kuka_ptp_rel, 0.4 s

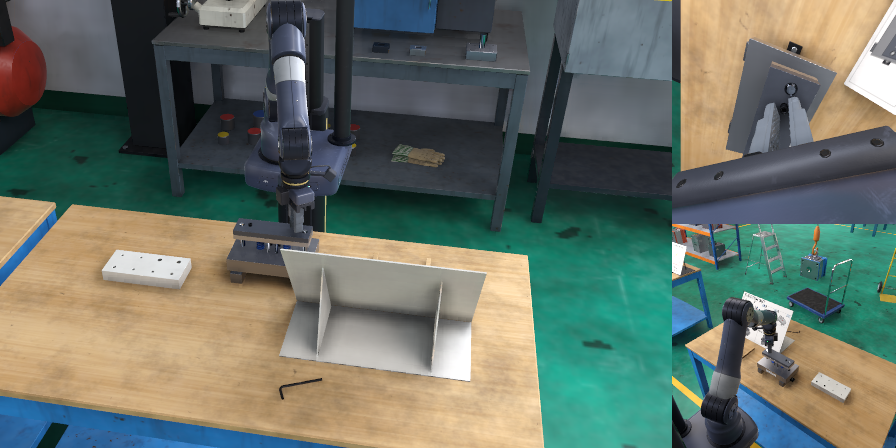R joints -17 39 81 0 61 -111, 520 142 965, -1 0 -100, 79 62 -1, 14. Torso joints 523. Base. Camera 1956 489 1969, -82 -14 -56, -18 98 2

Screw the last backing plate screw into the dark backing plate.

PTP_REL {A1 -0.13, A2 -0.10, A3 0.02, A4 -0.15, A5 0.11, A6 -25.94}
GRIP(0.0)
